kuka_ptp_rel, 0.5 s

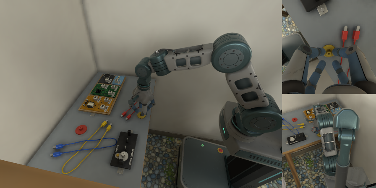R joints -56 60 36 85 0 58 59, 603 106 53, 2 0 -100, 46 -89 1, 34, tips 0 -26 157, 26 0 158, 0 26 157, -26 0 157. Torso joints 528. Base. Camera 482 568 596, 20 -72 -67, -95 -30 3

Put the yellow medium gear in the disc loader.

PTP_REL {A1 0.76, A2 -0.75, A3 3.19, A4 0.02, A5 -0.29, A6 -2.41, A7 0.23}
